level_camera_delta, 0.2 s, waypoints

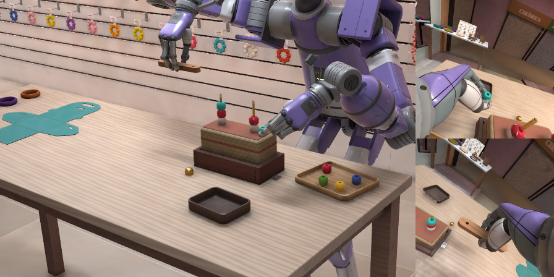R -100 481 1784, 0 100 0, -64 0 -77, 17, tips 15 31 123, 23 64 125, 6 64 125, -10 43 56. L 107 586 1540, -75 60 27, 34 0 94, 8, tips 15 -31 124, 15 -63 125, 7 -45 63, -10 -43 56. Base. Camera 736, -2 36 93, 100 5 0

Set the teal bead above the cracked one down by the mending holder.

R500500500500500500485t502518494i500490497m499491496r500500500 L504592478499496497492t501490497i502509497m500500500r500500500 B500500500
